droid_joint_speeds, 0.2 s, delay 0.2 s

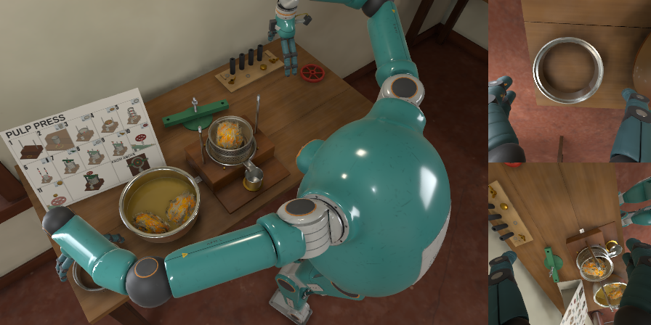R joints 106 76 -60 105 109 -105 -89, 441 -238 344, 0 1 -100, -84 54 0, 126, tips 0 -88 137, 12 87 139, -12 87 139. L joints 76 83 -75 66 -79 75 -105, 504 551 100, 0 1 -100, -26 -97 -1, 126, tips 0 87 138, 12 -88 137, -12 -88 137. Torso joints 452. Base. Camera -33 570 1104, 34 -45 -83, -78 -62 2

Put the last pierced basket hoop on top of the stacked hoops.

[0.01, -0.01, 0.00, -0.01, 0.00, 0.00, 0.00, 0.00, 0.000, 0.000, 0.000, 0.000, 0.000, 0.000, 0.000, 0.000, 0.000, -0.12, -0.14, -0.04, -0.15, 0.02, -0.16, -0.06, 0.00, 0.000, 0.068, -0.035, 0.000, -0.043, -0.022, 0.000, -0.043, -0.022, 0.000, 0.000, 0.000, 0.00]
